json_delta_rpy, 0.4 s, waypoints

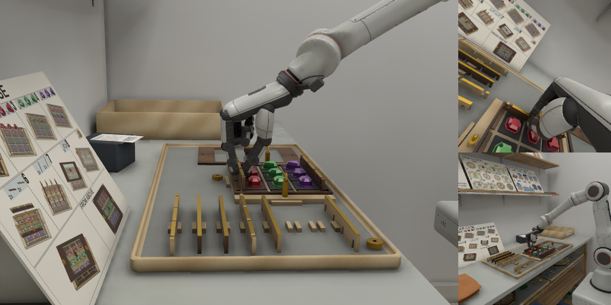R 664 -42 60, 10 -2 -99, 99 -11 10, 0, tips 21 55 176, 23 76 178, 9 64 89, -15 60 79, -31 60 72. Base. Camera 765 954 332, -7 -97 -23, -100 7 2

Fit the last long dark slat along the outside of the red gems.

{"arm": {"position": {"x": 0.0, "y": -0.4, "z": -3.8}, "rotation": {"roll": 0.0, "pitch": 0.1, "yaw": 0.0}, "thumb": {"thumb_x": 1.0, "thumb_y": 6.9, "thumb_z": -1.7}, "index": {"index_x": 1.0, "index_y": -8.0, "index_z": -3.0}, "middle": {"middle_x": 0.0, "middle_y": -0.1, "middle_z": -0.2}, "ring": {"ring_x": -0.3, "ring_y": 0.4, "ring_z": -0.4}, "little": {"little_x": 0.9, "little_y": -0.7, "little_z": -0.2}}}
